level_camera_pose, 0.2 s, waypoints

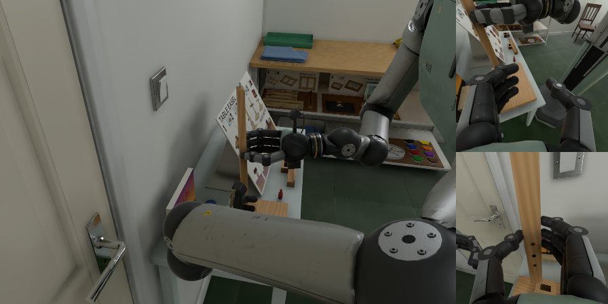R 46 444 692, -100 6 -6, -5 7 100, 24, tips 0 -21 144, 23 21 146, 0 21 146, -23 21 146. L 73 502 534, 54 37 76, 82 -1 -58, 46, tips 0 33 145, 23 -31 147, 0 -31 147, -23 -31 147. Base. Camera 727, 0 54 84, 100 0 0
R511611423400506494495507600024t500500500i500500500m500500500r500500500 L518626383554537576582499442046t500500500i500500500m500500500r500500500 B500500500

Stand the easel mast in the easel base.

R506613426402517513513503599010t500519492i500490497m500490497r500490497 Lr500499500
